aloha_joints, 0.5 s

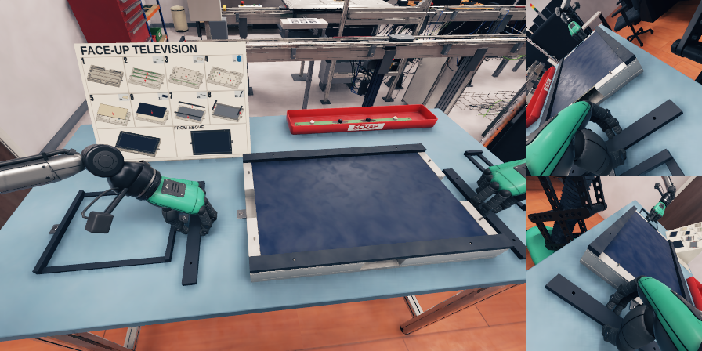R joints 81 74 -92 45 131 -94 -123, 396 -570 3, 0 0 -100, 0 100 0, 21, tips 15 27 124, 24 63 125, 6 63 125, -10 40 59, -21 40 53. L joints 90 58 -101 111 109 -47 -48, 412 105 3, -1 0 -100, -1 100 0, 21, tips 15 -28 124, 24 -64 125, 6 -64 125, -10 -41 58, -21 -40 53. Torso joints 259. Base. Head -6 40. Camera 131 -9 445, 69 -8 -72, -10 -99 1
[1.564, 1.006, -1.767, 1.934, 1.895, -0.827, -0.845, 0.22, 0.015, -0.028, 0.124, 0.024, -0.064, 0.125, 0.006, -0.064, 0.125, -0.010, -0.041, 0.058, -0.021, -0.040, 0.053, 1.408, 1.283, -1.606, 0.790, 2.282, -1.648, -2.143, 0.22, 0.015, 0.027, 0.124, 0.024, 0.063, 0.125, 0.006, 0.063, 0.125, -0.010, 0.040, 0.059, -0.021, 0.040, 0.053, 0.259, 0.000, 0.000, 0.000, -0.106, 0.694]

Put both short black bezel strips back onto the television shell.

[1.642, 0.985, -1.696, 1.964, 1.922, -0.916, -0.743, 0.07, 0.017, -0.045, 0.120, 0.023, -0.056, 0.123, 0.006, -0.056, 0.122, -0.010, -0.043, 0.055, -0.021, -0.041, 0.051, 1.510, 1.347, -1.543, 0.913, 2.210, -1.720, -2.009, 0.06, 0.016, 0.044, 0.119, 0.023, 0.055, 0.122, 0.006, 0.053, 0.122, -0.010, 0.041, 0.057, -0.021, 0.041, 0.051, 0.259, 0.000, 0.000, 0.000, -0.104, 0.691]
